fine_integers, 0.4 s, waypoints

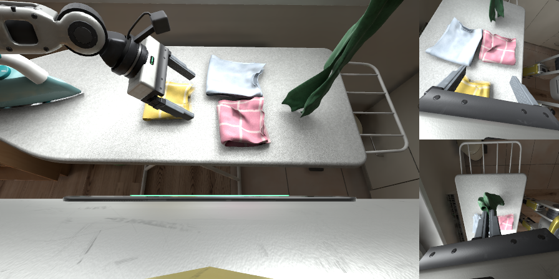R 430 -290 1149, 1 0 -100, -98 -19 -1, 4. L 369 47 965, 0 -67 -74, -100 -1 0, 98. Base. Head 0 66. Camera 99 0 1323, 41 0 -91, 0 -100 0
43002,-28970,114865,-24203,19929,-43,387,36900,4725,96526,17996,-17874,6918,9821,0,0,0,3,11501

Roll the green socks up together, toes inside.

42469,-29854,120652,-24005,20181,-35,44,36933,4822,96540,18048,-17829,6908,9791,2,2,-4,4,11492
